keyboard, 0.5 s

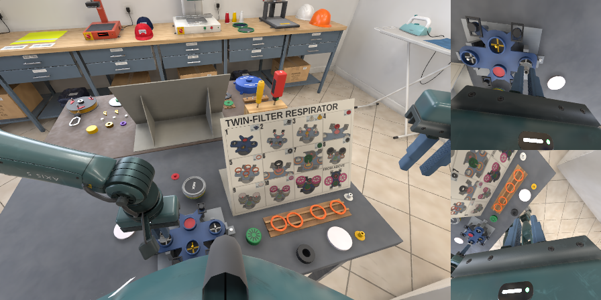R 330 254 221, 0 100 0, 92 0 -38, 21. L -151 467 192, 0 100 1, -99 0 -13, 10. Base. Head 0 45. Camera 571, 0 70 71, 100 0 0

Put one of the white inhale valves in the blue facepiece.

L> f6 x3
